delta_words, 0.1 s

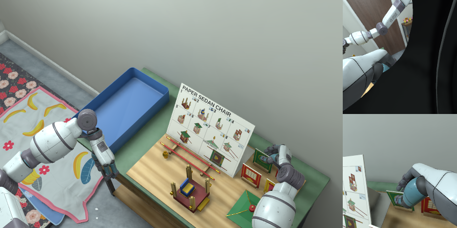R 304 1625 955, -52 73 44, 65 0 76, 17, tips 22 39 153, 30 76 155, 6 77 155. L -415 1545 857, -12 98 -17, -72 4 70, 40, tips 22 -28 153, 30 -88 154, 6 -88 155. Base. Camera 1761, -6 80 60, 100 8 0

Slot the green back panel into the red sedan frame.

R left 3 down 11 away 2 tipaway 0 close 9t500504500i500494500m500495500 L right 0t500500500i500501500m500501500 B500500500
